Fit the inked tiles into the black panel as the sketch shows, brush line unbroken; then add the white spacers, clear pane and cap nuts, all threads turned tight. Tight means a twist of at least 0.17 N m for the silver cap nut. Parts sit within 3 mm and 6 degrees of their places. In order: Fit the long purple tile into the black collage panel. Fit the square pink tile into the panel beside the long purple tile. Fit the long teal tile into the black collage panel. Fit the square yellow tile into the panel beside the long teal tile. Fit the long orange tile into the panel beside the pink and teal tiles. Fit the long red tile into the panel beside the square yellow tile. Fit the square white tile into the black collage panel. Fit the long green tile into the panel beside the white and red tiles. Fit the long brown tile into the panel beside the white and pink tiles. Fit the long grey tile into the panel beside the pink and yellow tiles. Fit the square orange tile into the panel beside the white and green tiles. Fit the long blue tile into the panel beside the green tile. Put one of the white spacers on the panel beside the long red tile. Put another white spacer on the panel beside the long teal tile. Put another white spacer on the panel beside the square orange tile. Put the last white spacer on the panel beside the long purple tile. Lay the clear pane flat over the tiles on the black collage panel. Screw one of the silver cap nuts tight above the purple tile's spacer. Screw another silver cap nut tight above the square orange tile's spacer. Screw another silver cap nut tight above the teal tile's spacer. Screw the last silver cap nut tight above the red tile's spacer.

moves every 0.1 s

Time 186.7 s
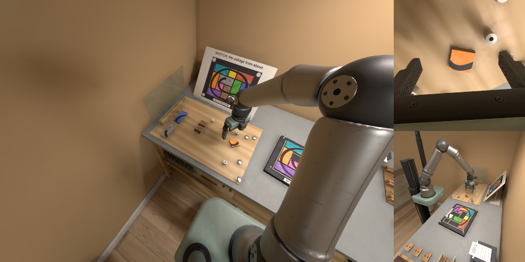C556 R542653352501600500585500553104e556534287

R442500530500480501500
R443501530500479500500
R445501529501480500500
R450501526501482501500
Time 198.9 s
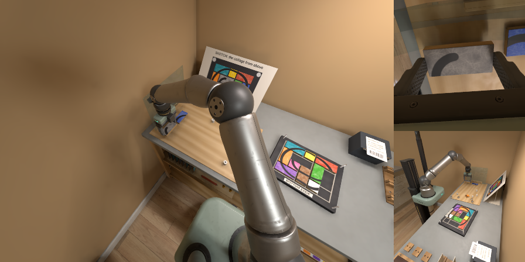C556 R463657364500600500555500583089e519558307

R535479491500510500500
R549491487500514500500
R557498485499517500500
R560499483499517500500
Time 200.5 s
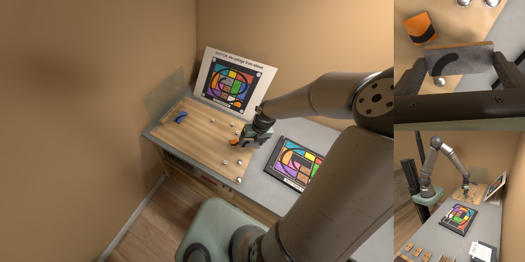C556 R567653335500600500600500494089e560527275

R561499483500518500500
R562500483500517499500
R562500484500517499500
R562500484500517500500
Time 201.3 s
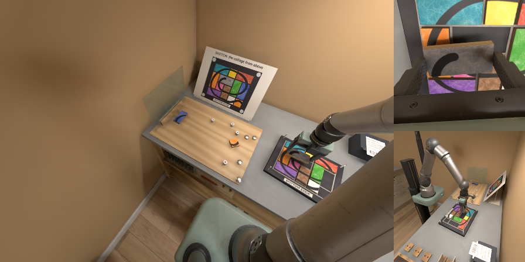C556 R620653320500600500583500445089e579530270

R531507491500509500500
R515512496500505500500
R505509499
hold
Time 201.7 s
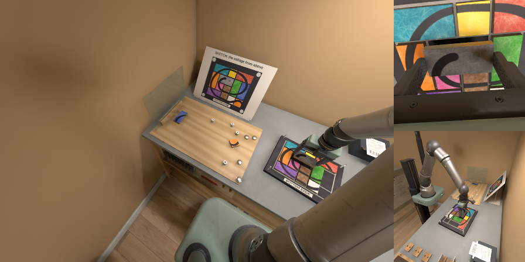C556 R627657318500600500579500439089e585533271

hold
hold
hold
hold
R500506500
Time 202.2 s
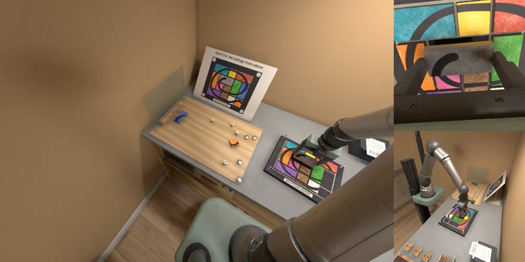C556 R627657318500600500579500439089e585533271

R500512500
R500513500
R500509500500500499500
R500506500
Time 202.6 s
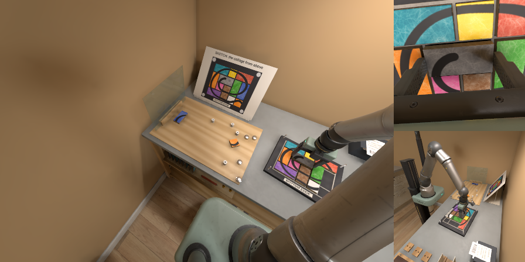C556 R626662318501600500579500439089e586535273

R500504500
R500502500
hold
hold
R500500500500500500510
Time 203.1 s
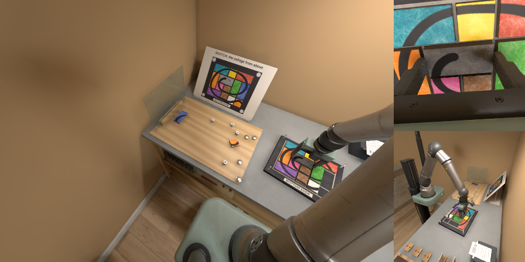C556 R626663318501600500579500439089e587536274

hold
hold
hold
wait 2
R500492500
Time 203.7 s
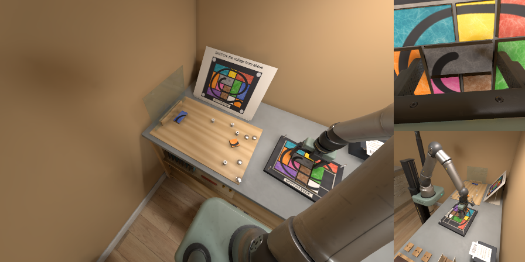C556 R626663318501600500579500439099e587536274

R499483501
R493479503500502500500
R484479505500504500500
R469487510500508500500
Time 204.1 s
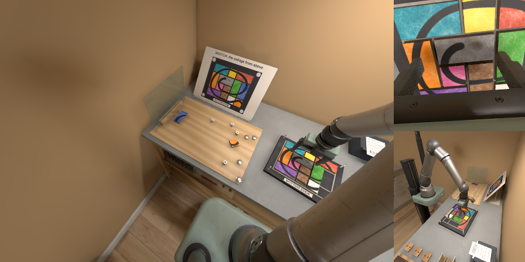C556 R623654319501600500578499437099e581531271

R456496515500512500460
R448500518500514501460
R444500518500515501474
R442500519500515500500
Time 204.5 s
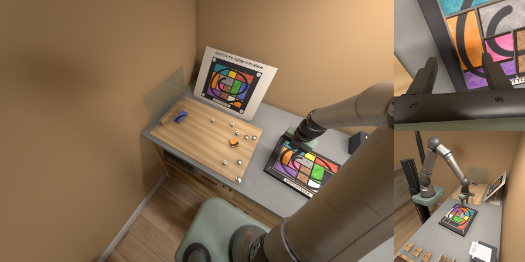C556 R601653327500600500563500422056e570528274

R442500520500514500500
R442500520500514500500
R442500520500515501500
R442500520500515501500
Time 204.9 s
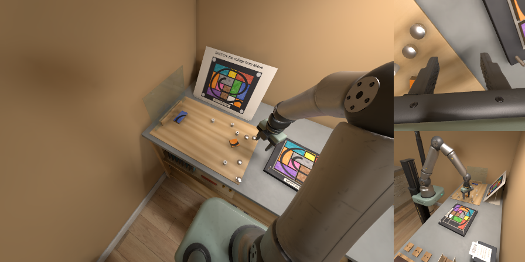C556 R575653336500600500544500410056e557528277

R444500519500515500500
R450501517500513500500
R458504514500511500500
R473508510500508501500
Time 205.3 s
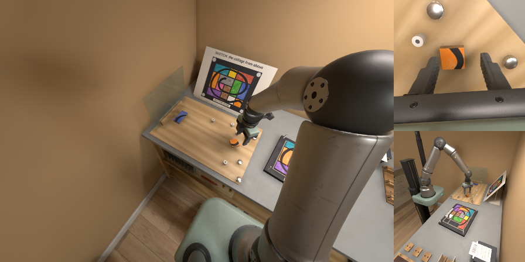C556 R553654343501600500525499403056e546529282

R486512505500504501500
R496509501
R499502500
hold
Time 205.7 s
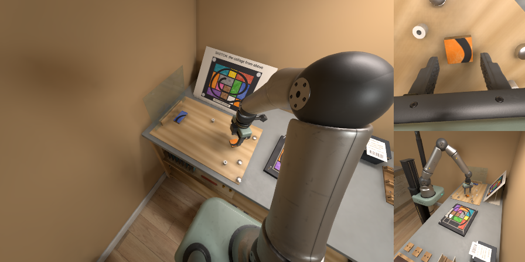C556 R549657345500600499522499402056e545531285

hold
R500510500500499500500
R500520500501498500500
R500522500
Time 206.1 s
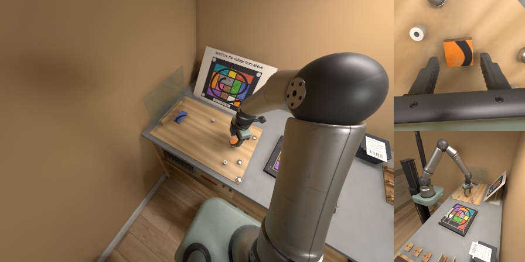C556 R549662345500600500523500403056e545533287

R500518500
R500512500
R500507500
hold
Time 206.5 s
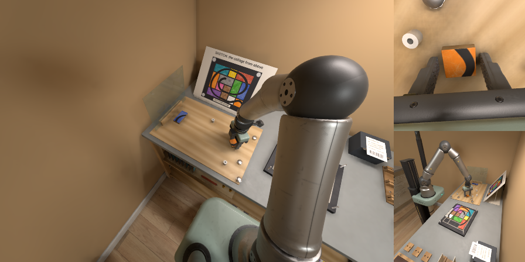C556 R549667345500600500523500403056e545536291

R500501500
R500500500500500500474
hold
hold
hold
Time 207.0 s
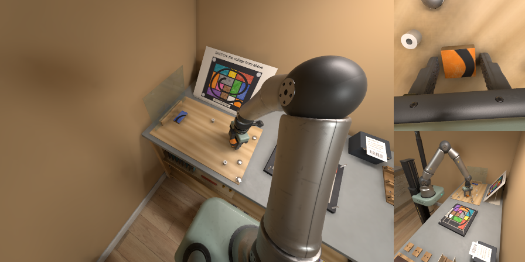C556 R549668345500600500523500403053e545536291

hold
hold
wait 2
R500492500
R501483500500499500500
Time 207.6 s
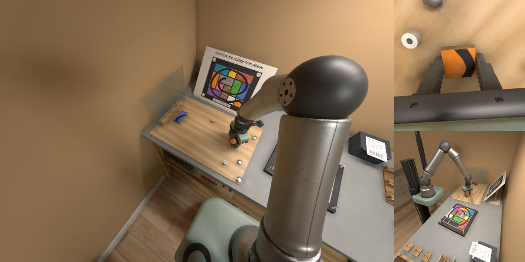C556 R549666345500600500523500403041e545535290

R505473496500496500500
R513468491499490500500
R525475481499480500500
R537487473500472500500
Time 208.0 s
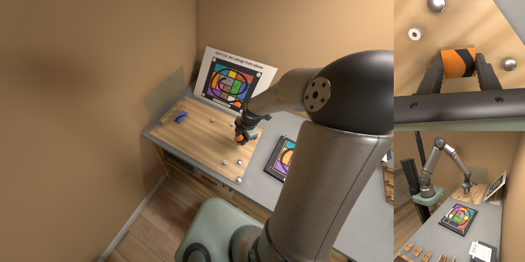C556 R556654340500600500540500408041e549528280

R544496468500467500500
R547499466500465500500
R549500465500464500500
R549500464499464500500
